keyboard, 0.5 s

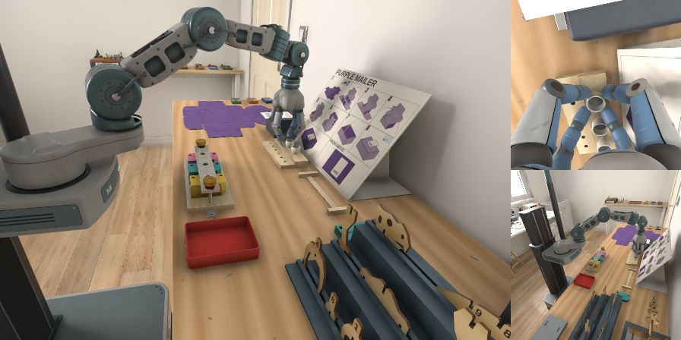R 119 336 925, 0 100 0, 76 0 -64, 30, tips 0 -24 157, 25 0 157, 0 25 157, -24 0 157. Base. Camera 1186, 2 46 89, 100 -5 0

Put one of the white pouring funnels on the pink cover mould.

> x20 thumb 0 5 -2 index -6 0 -3 middle 0 -6 -3 ring 7 0 -2
